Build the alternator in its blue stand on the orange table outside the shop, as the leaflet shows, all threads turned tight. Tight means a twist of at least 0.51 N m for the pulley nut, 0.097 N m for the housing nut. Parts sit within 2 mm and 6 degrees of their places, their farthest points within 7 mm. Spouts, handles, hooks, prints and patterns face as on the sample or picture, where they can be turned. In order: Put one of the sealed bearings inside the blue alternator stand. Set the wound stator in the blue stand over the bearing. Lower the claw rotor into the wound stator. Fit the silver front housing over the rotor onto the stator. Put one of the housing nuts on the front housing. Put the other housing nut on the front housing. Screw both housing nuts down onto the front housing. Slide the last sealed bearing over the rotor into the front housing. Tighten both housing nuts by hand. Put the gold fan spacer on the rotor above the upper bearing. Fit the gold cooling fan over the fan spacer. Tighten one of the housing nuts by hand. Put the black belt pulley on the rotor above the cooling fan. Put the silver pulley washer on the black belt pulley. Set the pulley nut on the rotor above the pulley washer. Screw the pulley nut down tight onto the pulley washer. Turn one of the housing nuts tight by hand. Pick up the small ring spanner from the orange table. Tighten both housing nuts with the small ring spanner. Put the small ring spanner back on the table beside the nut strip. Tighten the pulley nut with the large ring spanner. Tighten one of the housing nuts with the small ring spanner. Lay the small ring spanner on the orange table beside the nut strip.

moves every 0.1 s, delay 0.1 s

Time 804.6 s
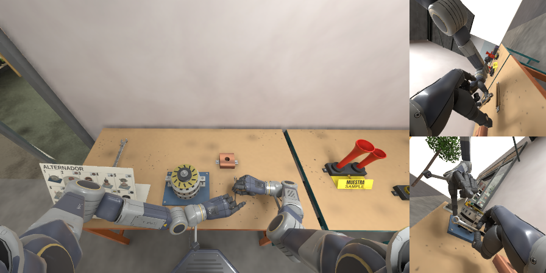C550 R535687322425565507435424511000t517535606i519556609m507544566r490542559l478541554e559630269 L528678305555566551420558511071t515513623i515396624m506457574r490460566l478461559e418612286 E500550

Rt501507497i501494497m500500499r500501499l500501498 L500500500t500485502i500509501
L501501501t500483502i500512501
Rm500500498r500501498 L502501501501501501500t500487500i500508499
L502502501500501502500t500491499i500504498
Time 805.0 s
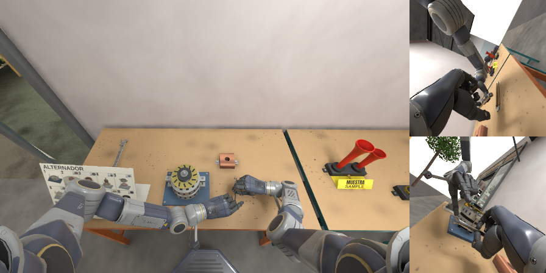C550 R535687322425565507435424511000t517535606i519556609m507544565r490543558l478542552e559630269 L529679305555566551420558512050t515498625i515409627m506457574r490460566l478461559e418612286 E500550

L502502501500500502500t500489500i500507499
L502502501500500502500t500487500i500512500
L502502501t500488500i500513500
L501501501500500501500t500491500i500512500
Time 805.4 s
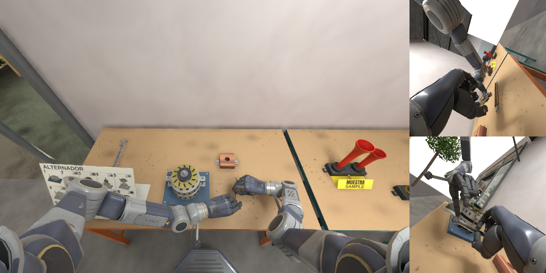C550 R535687322425565507435424511000t517535607i519556608m507544564r490543557l478542552e559630268 L530680306554568550418556512030t515484625i515420625m506457574r490460566l478461559e419612287 E500550

L502501501500500502500t500492500i500512500
L502502501t500495500i500507500
L502502501500501501500t500497499i500505499r500500499
L502501501500500501500t500498500i500503500r500499500
